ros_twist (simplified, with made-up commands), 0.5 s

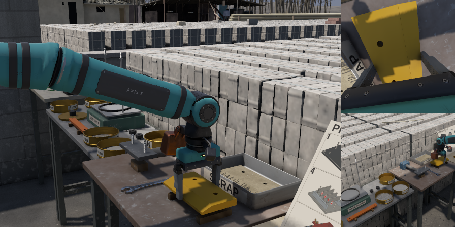R 715 2 50, 0 1 -100, -100 -7 0, 104. Camera 252 -833 511, 40 88 -25, 91 -42 -1

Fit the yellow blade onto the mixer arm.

twist: {linear: {x: -0.040, y: 0.174, z: 0.131}, angular: {x: 0.00, y: 0.00, z: 0.00}}
gripper: {position: 0.094}
